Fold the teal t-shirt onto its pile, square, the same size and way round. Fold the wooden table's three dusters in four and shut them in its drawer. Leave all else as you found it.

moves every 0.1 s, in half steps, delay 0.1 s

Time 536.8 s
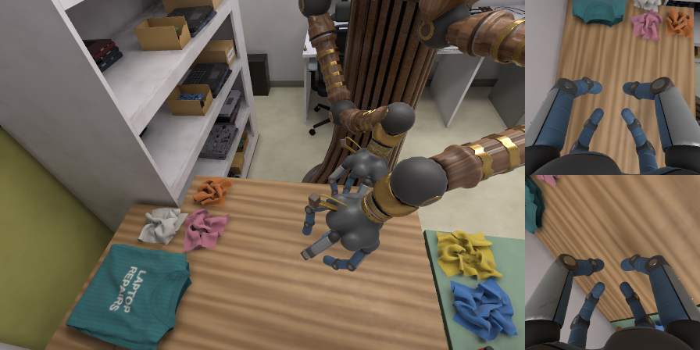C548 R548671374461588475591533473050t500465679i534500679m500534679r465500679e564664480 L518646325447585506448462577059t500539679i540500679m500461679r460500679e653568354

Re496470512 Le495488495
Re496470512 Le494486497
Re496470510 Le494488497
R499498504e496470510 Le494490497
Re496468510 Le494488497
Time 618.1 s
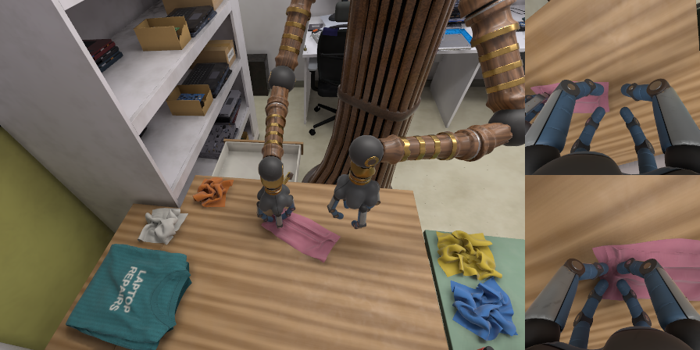C548 R490721394500600499517499401029t500477679i524500679m500525679r475500678e505631496 L553689373500600500599500512050t500535679i535500679m500466679r465500679e655624393

R501506504t500505500i495500500m500495500r504500500
Rt500505500i495500500m500495500r504500500
Rt500505500i495500500m500495500r504500500
R501504506t500505500i495500500m500494500r505501500
Rt500505500i495501500m500494500
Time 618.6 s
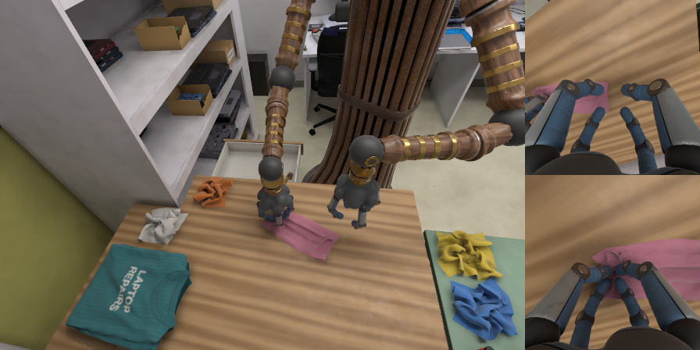C548 R490721394500600499517499401015t500485679i519499679m500519679r480500679e505631496 L553689373500600500599500512050t500535679i535500679m500466679r465500679e655624393

Rt500506500i494501500m500493499r505500500
Rt500507499i493500499m500498499r506500500
Rt500502498i497500498r506500499
Ri498500498r508499499
Rt500508496i492500496m500491496r507499496
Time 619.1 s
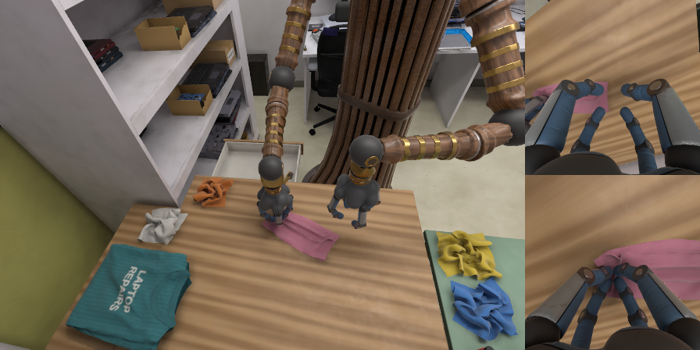C548 R490721394500600499517499401011t500488681i516500681m500517681r484501680e505631496 L553689373500600500599500512050t500535679i535500679m500466679r465500679e655624393

Rt500514493i483500491m500483491r514499491
Rt500519490i475500486m500475486r521499486
Rt500520489i474500484m500473484r523499485
hold
Rm500475485
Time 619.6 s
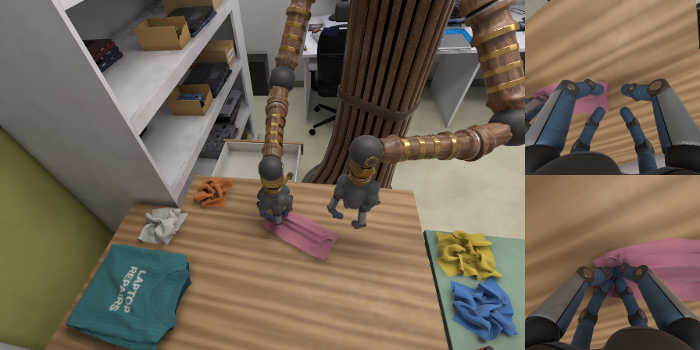C548 R490721394499600499517499401007t500489680i514500680m500515679r487501679e505631496 L553689373500600500599500512050t500535679i535500679m500466679r465500679e655624393

R501508504
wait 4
R501506506
hold
hold
hold
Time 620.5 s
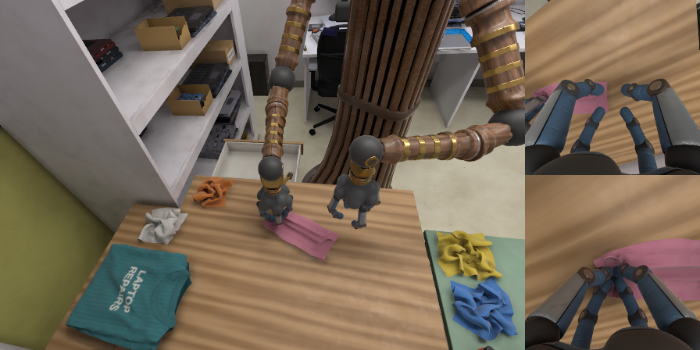C548 R490721394499600500517500401007t500489680i514500680m500515679r487501679e505631496 L553689373500600500599500512050t500535679i535500679m500466679r465500679e655624393

R503508505
hold
hold
R501506506
hold
R501508504
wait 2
R503498505
R505488505
R504478503
